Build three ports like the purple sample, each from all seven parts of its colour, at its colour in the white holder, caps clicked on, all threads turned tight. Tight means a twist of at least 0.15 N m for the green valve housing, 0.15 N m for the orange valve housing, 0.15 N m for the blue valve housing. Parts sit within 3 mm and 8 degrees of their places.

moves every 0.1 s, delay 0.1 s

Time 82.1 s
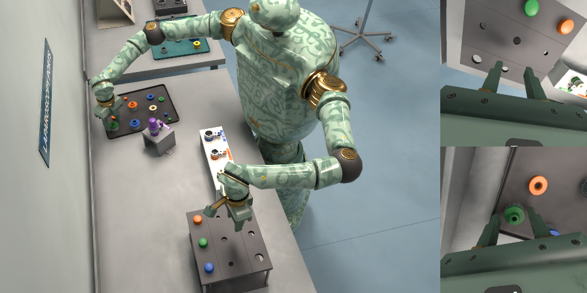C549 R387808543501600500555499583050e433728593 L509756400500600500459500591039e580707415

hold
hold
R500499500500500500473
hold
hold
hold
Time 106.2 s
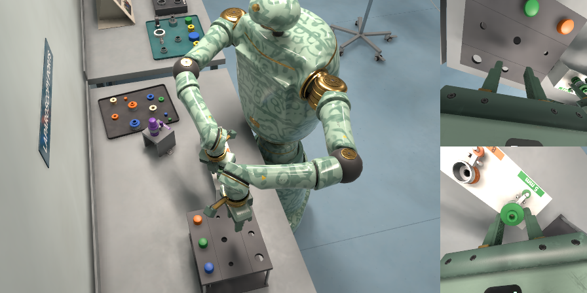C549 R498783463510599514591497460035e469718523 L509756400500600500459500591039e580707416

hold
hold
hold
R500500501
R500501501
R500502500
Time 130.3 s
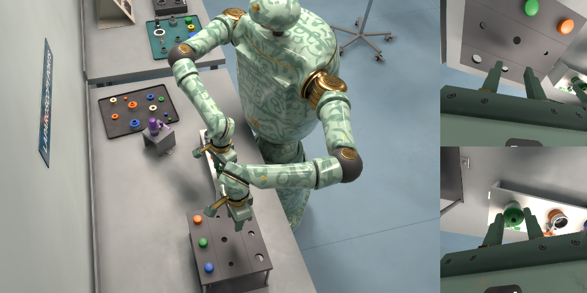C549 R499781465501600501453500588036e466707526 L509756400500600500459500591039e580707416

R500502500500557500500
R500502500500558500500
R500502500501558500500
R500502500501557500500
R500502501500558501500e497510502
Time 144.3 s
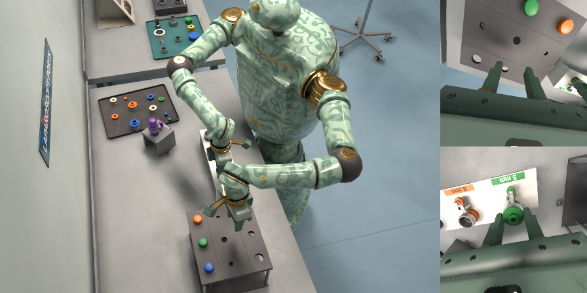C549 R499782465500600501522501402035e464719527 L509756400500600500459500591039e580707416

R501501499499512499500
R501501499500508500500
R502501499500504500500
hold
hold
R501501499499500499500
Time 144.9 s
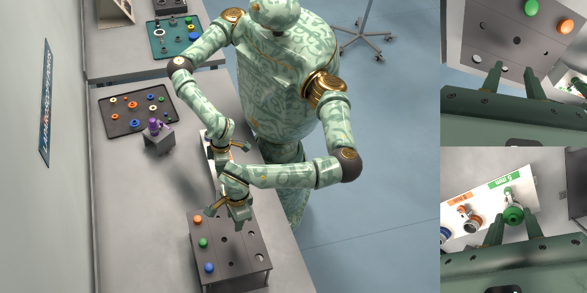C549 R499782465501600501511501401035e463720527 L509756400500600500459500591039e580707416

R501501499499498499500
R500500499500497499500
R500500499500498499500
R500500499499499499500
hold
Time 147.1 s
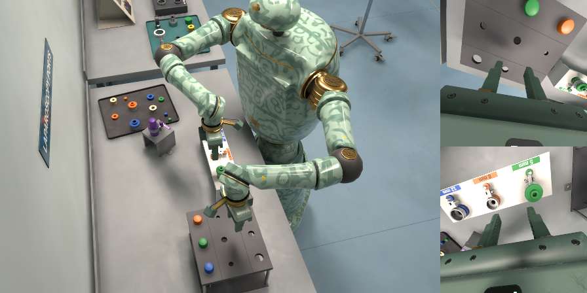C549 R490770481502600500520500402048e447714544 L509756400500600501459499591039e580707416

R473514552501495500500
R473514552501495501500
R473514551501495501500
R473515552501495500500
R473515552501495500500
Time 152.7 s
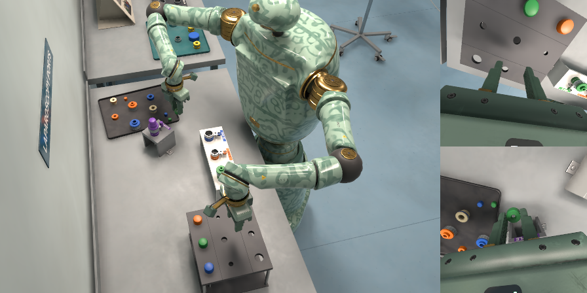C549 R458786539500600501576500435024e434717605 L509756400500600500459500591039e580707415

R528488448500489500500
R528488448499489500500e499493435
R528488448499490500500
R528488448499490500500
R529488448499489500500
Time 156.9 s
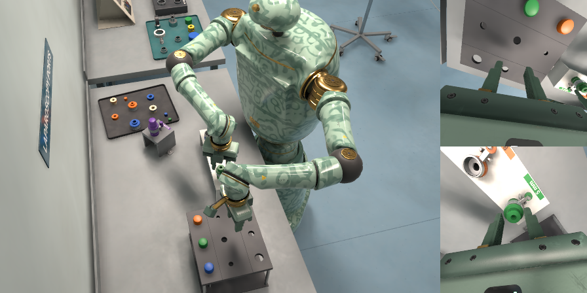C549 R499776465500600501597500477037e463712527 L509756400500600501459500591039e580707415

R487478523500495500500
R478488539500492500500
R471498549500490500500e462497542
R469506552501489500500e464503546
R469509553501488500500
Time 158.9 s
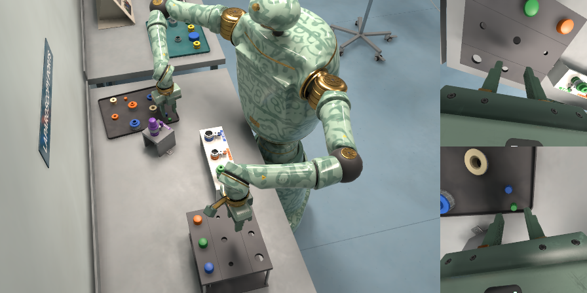C549 R444801554500600501586499552037e438717619 L509756400500600500459500591039e580707416

hold
hold
R500499500500500500487
hold
hold
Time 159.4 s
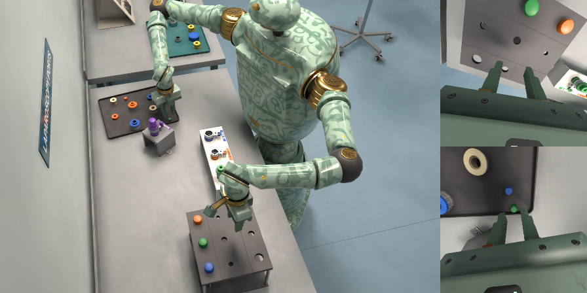C549 R444801554501600501585499553024e438717619 L509756400500600500459500591039e580707416

hold
R500501500
R501507500
R501513500
R500515500
R500514500
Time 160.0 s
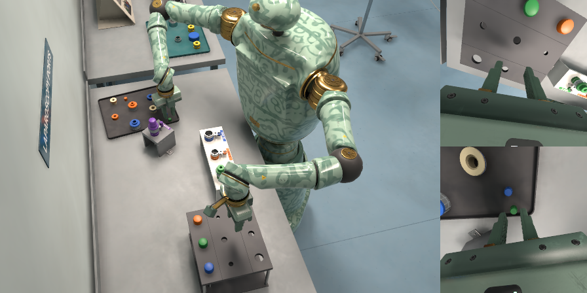C549 R444806554501600501585499552024e437719618 L509756400500600500459500591039e580707416

R501508500
R501502500
hold
hold
R500499500500500500476
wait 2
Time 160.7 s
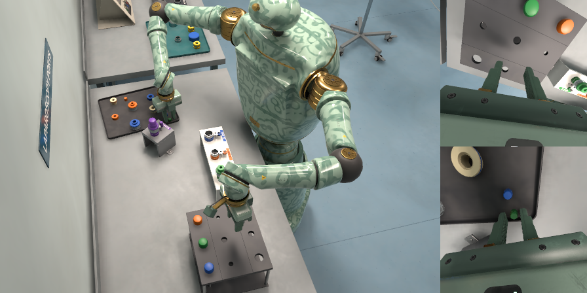C549 R444808554501600501585499552024e437720617 L509756400500600500459500591039e580707416

hold
hold
hold
hold
hold
R501492500
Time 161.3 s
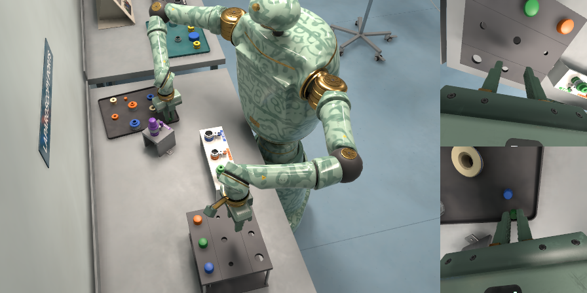C549 R444808554501600501585499552013e437720617 L509756400500600500459500591039e580707416

R502479499500498500500
R506465493500494500500e499482499
R513456483500490500500
R520454473501487500500
R526459466501485500500
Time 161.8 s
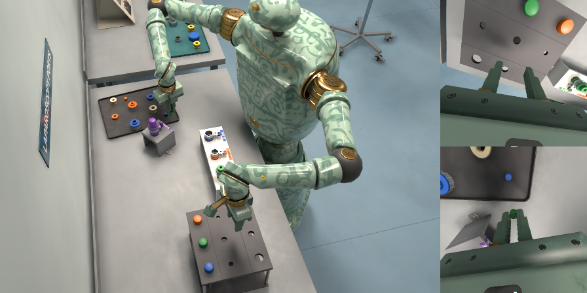C549 R449789547500600501577499564012e436711613 L509756400500600500459500591039e580707415

R529465461500484500500
R531471458500485500500
R532474456500484500500
R532477454500483499500
R533480454499483499500
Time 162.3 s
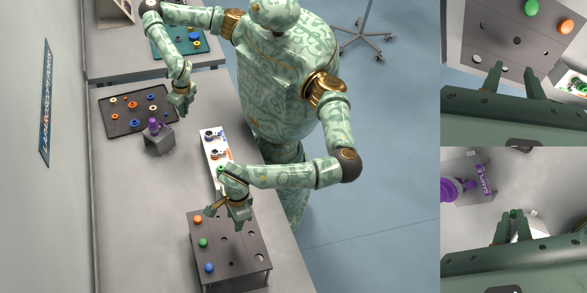C549 R468772520500600502551499586012e434701584 L509756400500600500459500591039e580707415

R534482454499484500500
R534483453499484500500
R534485453499483499500
R534487452500483499500
R534489451499484500500
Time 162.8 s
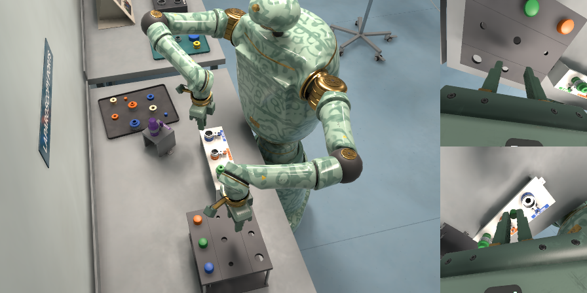C549 R486764497500600502524498597012e444695553 L509756400500600500459500591039e580707415

R534493451499485500500
R534499451499485500500
R532509453499485500500
R529522457499487500500
R521530468499489500500
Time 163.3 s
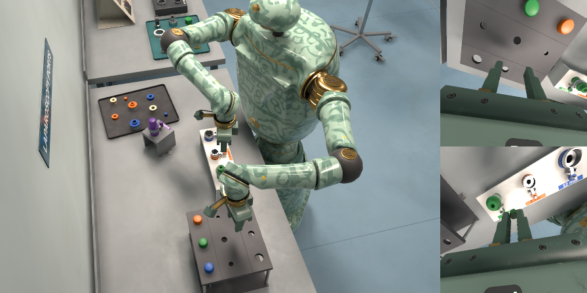C549 R506769470499600502494498600012e464698529 L509756400500600500459500591039e580707415

R510531483498492500500
R503524493
R499511498499499500500
hold
R500500500
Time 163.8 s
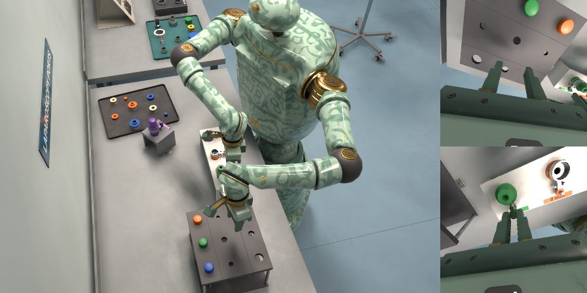C549 R508777467499600501489499599012e468704525 L509756400500600500459500591039e580707415

hold
R500503500
R501508500
R502510500
R501509500
R500506501
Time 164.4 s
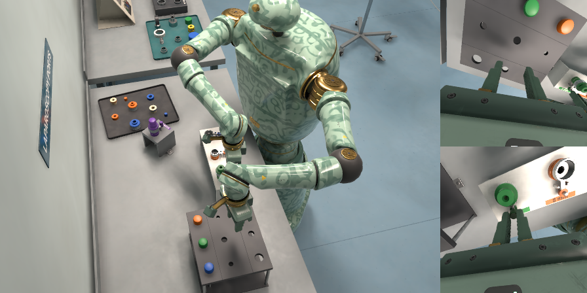C549 R508781467499600501489499599012e469707524 L509756400500600500459500591039e580707415

R499504501
hold
hold
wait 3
R500499501
hold
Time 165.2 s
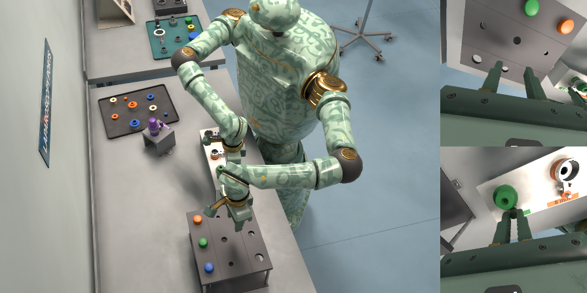C549 R508782467499600501489499599012e469708524 L509756400500600500459500591039e580707415

hold
R500500501500500500510
hold
hold
hold
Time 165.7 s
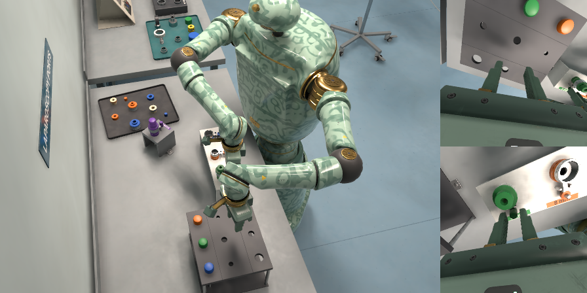C549 R508782467499600501489499599022e468708524 L509756400500600500459500591039e580707415

R501499501500500501500
R500496501498500506500
R500494500497500510500
R500496500498500508500
hold
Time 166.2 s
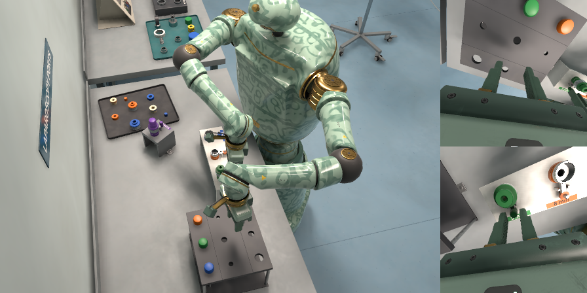C549 R508781467489599498489501599022e471704523 L509756400500600500459500591039e580707415

hold
R500499501500500500477
hold
hold
hold
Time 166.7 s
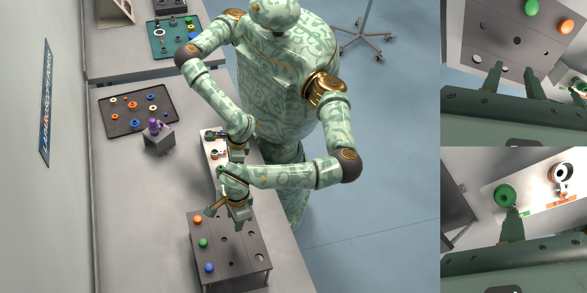C549 R508781467488599498489501599000e471704523 L509756400500600500459500591039e580707415

R500500500
R499503500
R497507500
R495507499
R492508498
R489511498
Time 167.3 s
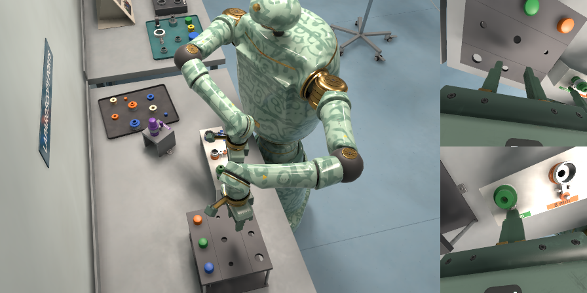C549 R508782467490599498488501599000e471705523 L510756401500600500459500591039e580707416

R487513497
R486513497
R487512497
R490509498
R494507499
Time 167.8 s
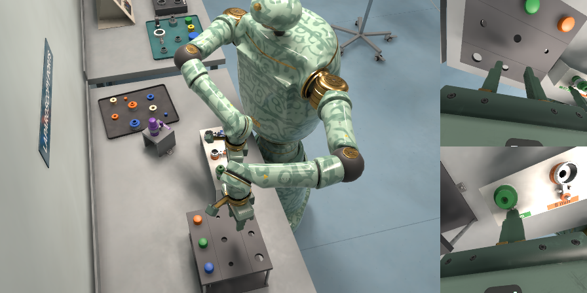C549 R507782467491600498488501599000e470705523 L510756401500600500459500591039e580707415

R497504500
R499502501
R500499501
R501496502
R502496501
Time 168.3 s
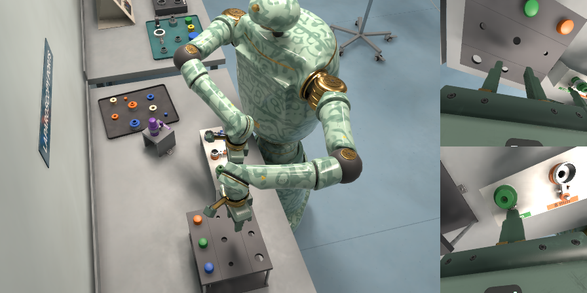C549 R507781467489599498489501599000e471704523 L509756400500600501459500591039e580707415

hold
hold
R500499501
R500497501500500500540
R499485501500501500540
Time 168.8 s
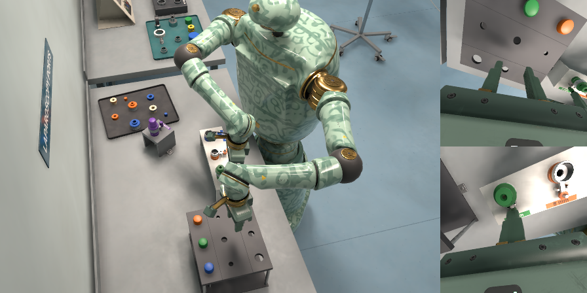C549 R508780467488599498489501599002e471703523 L509756400500600500459500591039e580707415

R498471503500503499540
R492459509500505499510
R485452516500505499500
R476455524500506499500
R467464531501507499500
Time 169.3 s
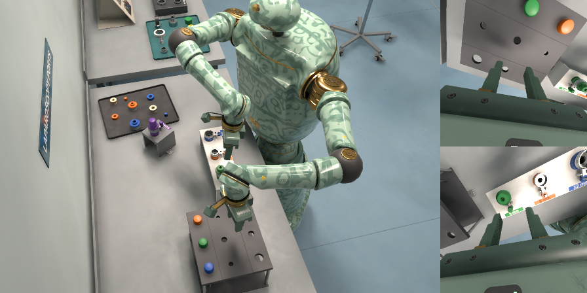C549 R501759473490599498498502600043e464689532 L509756400500600501459499591039e580707415

R461477537501508499500
R458487540501508499500
R456495542501508499500e467499546
R456501541501508499500
R456506541501508499500
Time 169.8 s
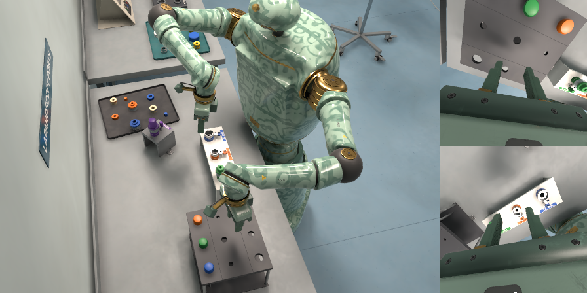C549 R477752494492600500512501599043e446685556 L509756400500600500459500591039e580707416

R456509541500508499500
R456511541500508499500
R457513541501509499500
R457515541501509499500
R458517539500508499500
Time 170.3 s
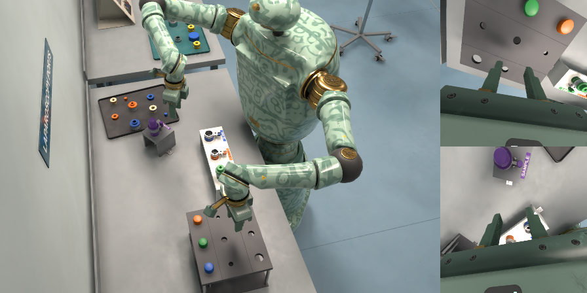C549 R453758516495600501528501596043e436690584 L509756400500600501459499591039e580707416

R458518539500509499500
R458518539500509499500
R459518539500508499500
R458519539501508500500
R458519539501509500500
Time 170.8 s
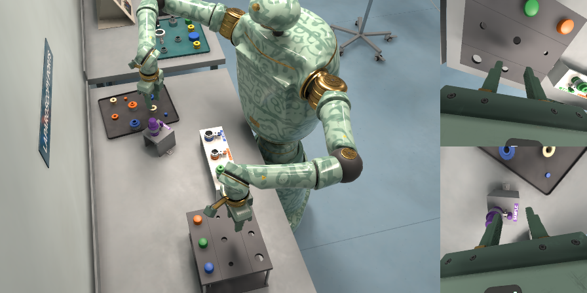C549 R429768537497600501543500590043e436699607 L509756400500600500459500591039e580707416

R457518539500509499500
R458518538499508499500
R459518538500508500500
R458518539500508500500
R458519539500507500500
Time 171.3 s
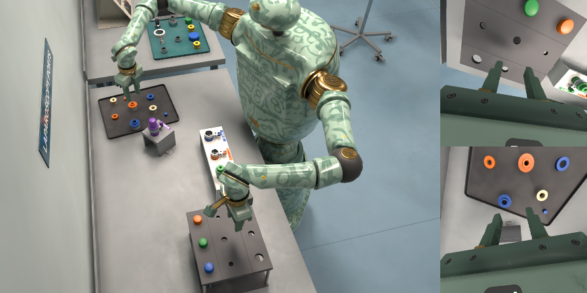C549 R403780560500600500558500581043e439706620 L509756400500600500459500591039e580707416

R458519538500507500500
R458520537500507500500
R460524535499507500500
R464529532499506500500
R475530522500504500500
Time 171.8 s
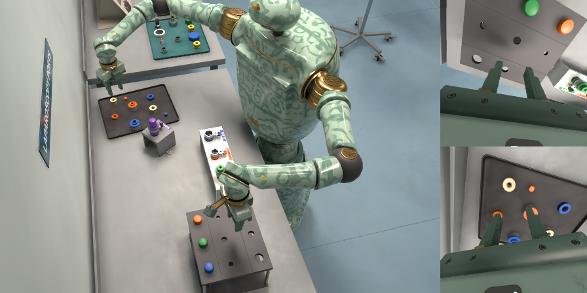C549 R383792578501600499567500574043e438713619 L509756400500600500459500591039e580707416

R487526511500503501500
R494515504
hold
R500500500
hold
hold
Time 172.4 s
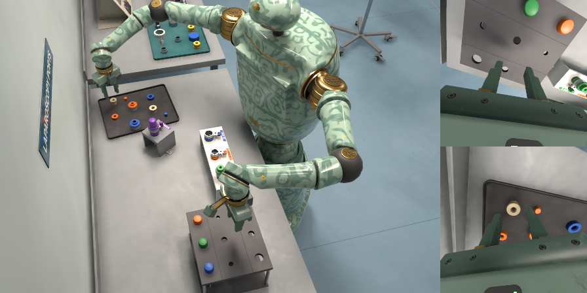C549 R380799581500600499569500573043e437717617 L509756400500600500459500591039e580707416

hold
R501508499
R501516498
R501518498
R500516499
R500509500500500500500
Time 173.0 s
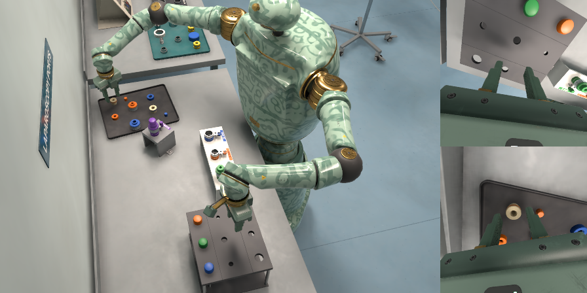C549 R380806580501600499569500572043e436720614 L509756400500600500459500591039e580707416

hold
hold
R501500500500500500482
hold
hold
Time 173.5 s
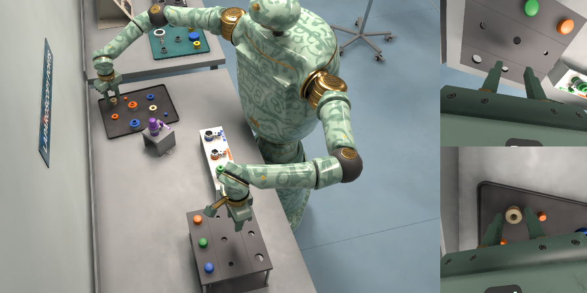C549 R380807580501600500569500572028e436721614 L509756400500600500459500591039e580707416

hold
R500497500
R501486500e500489503
R504472498500499500500
R513460490500498500500
R523455482500497500500
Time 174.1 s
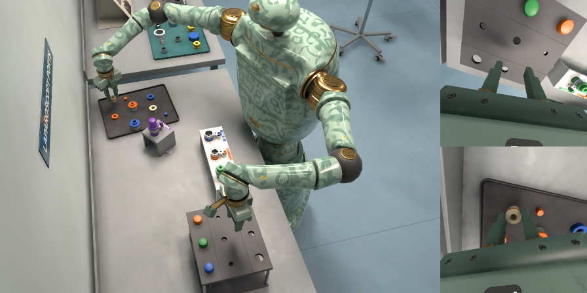C549 R382796578500600499568500573028e437714618 L509756400500600500459500591039e580707415

R532458476501497500500
R537465471501497500500
R540471466500496499500
R542477465500496499500
R544480464500496499500
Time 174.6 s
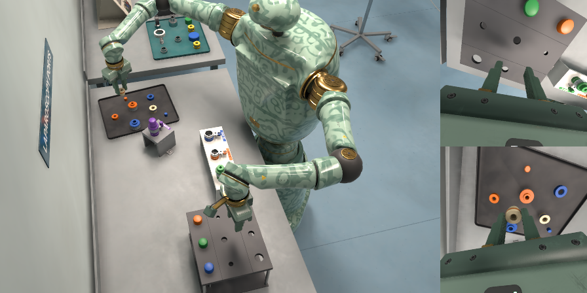C549 R400779564500600500563500577028e440706622 L509756400500600500459500591039e580707415

R545482464500496499500
R545484463500496499500
R546486462500496499500e493488478
R546487462500496500500e492487473
R546488462500496500500e493488469
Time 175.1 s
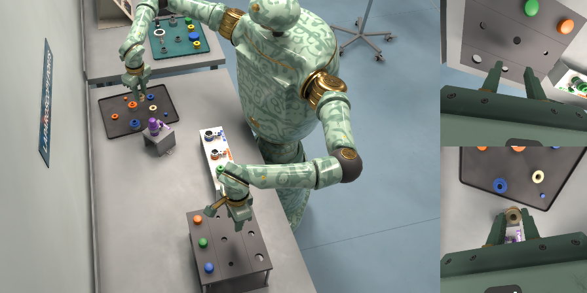C549 R425770544500600500557500582028e437700612 L509756400500600500459500591039e580707416

R546488462500496499500
R546487462500496499500
R546488462500496499500
R546489462499496499500
R546490462499496499500
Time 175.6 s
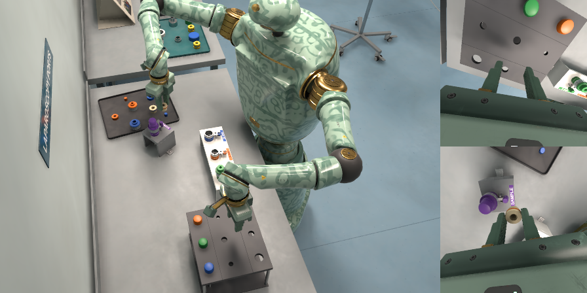C549 R450763523500600501551499586028e435695590 L509756400500600500459500591039e580707416

R547491462500496499500
R546494461500496499500
R547497461499496499500
R547502461499497500500
R546508462500497500500
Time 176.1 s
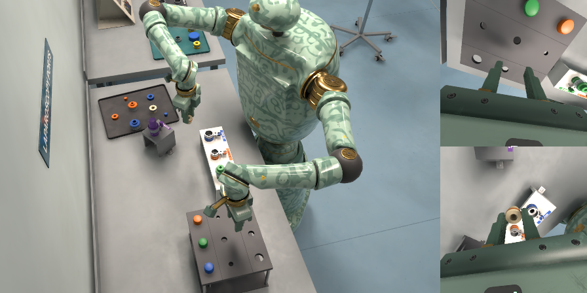C549 R475760503500600501545499589028e441692561 L509756400500600500459500591039e580707415

R542519465500496499500
R536529470499497499500
R524532481499498499500
R511529491
R504517496
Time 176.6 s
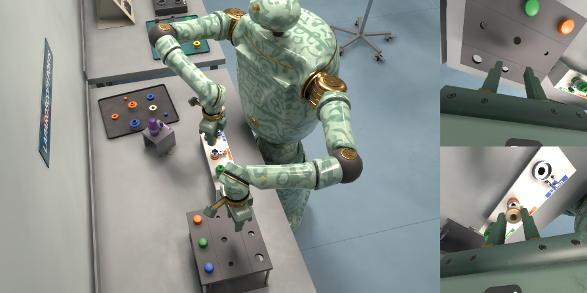C549 R493773488500600502540499591028e449701542 L509756400500600500459500591039e580707415

R502506499
R501500500
hold
R500500501
R501504500
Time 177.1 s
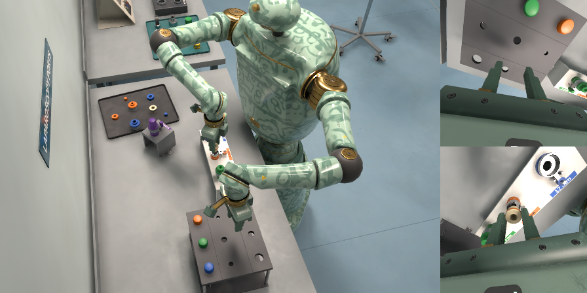C549 R493776488500600501540499592028e449702542 L509756400500600500459500591039e580707415

R501508500
R501509500
R500508500
hold
R500501501
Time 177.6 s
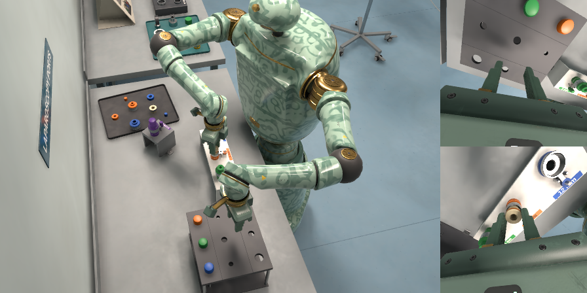C549 R493780487500600501540499592028e449705541 L509756400500600500459500591039e580707415

hold
hold
R500500501500500500509
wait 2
R501500500
R501497500
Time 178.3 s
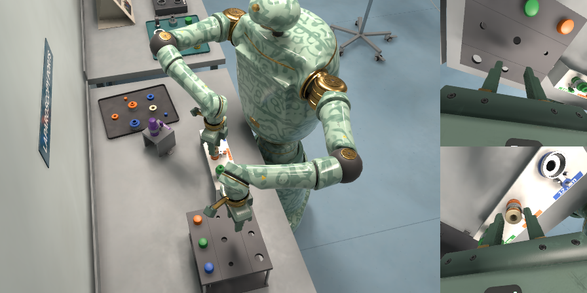C549 R493780488500600501540499592037e449705542 L509756400500600500459500591039e580707415

R500491500
R500490501
R501494501
hold
hold
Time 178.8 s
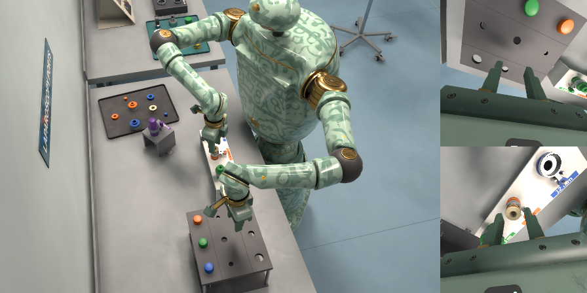C549 R493777488500600501540499592037e449703542 L509756400500600500459500591039e580707415

R500500500
hold
R500500500500500500477
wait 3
R501500501
R501504501
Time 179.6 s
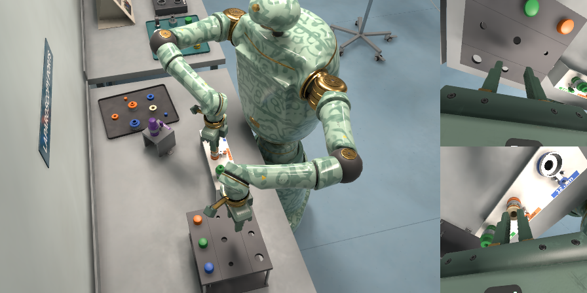C549 R493777487500600501540499592014e450703542 L509756400500600500459500591039e580707415

R500509500
R500509500
R500509500
R500510500
R499511500
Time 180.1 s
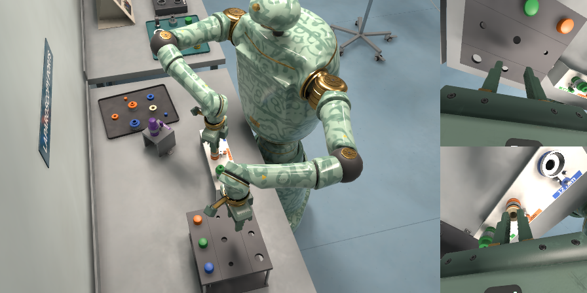C549 R494779488500600501540499591014e450705541 L509756401500600500459500591039e580707416

R499513500
R499514500
R500513500
R500514500
hold
R500513500
R500508500
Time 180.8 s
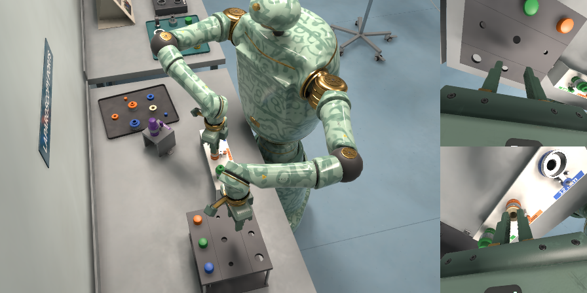C549 R494780488500600500540500591014e450705541 L509756401500600500459500591039e580707415

R500502501
R500498501
R500494500
R500494501
R500497501
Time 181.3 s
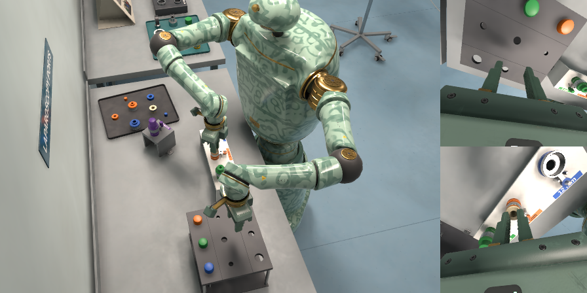C549 R493779488500600501540499592014e449704542 L509756400500600500459500591039e580707415

hold
hold
R496488505500499500540
R488478513
R474480526
R462488537500499500500
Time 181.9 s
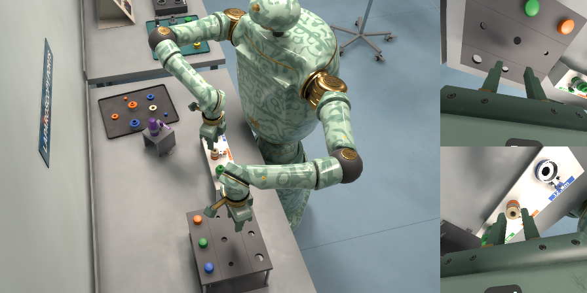C549 R489773491500600500539500592054e445699550 L509756400500600501459499591039e580707415

R457495543
R456500544500499500500
R455502545
R455502544501499500500
R455501544501498500500
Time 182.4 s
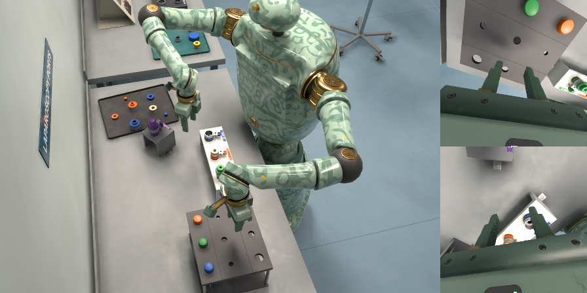C549 R465771515501600500538500593054e434698582 L509756400500600501459499591039e580707415

R455501544
R455502544500499501500
R454503545500499501500
R455504544
R455505544501498500500
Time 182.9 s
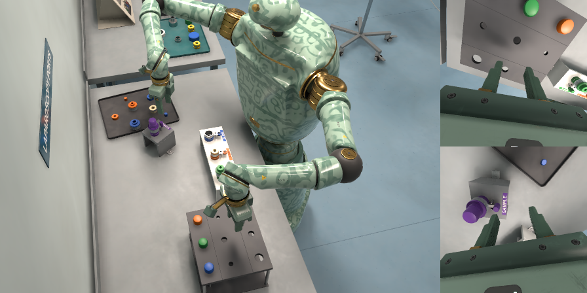C549 R437773541501600499536501593054e437700612 L509756400500600500459499591039e580707415

R455508544
R455512543501499501500
R455516542500499501500
R457521541500499501500
R462531538501499501500
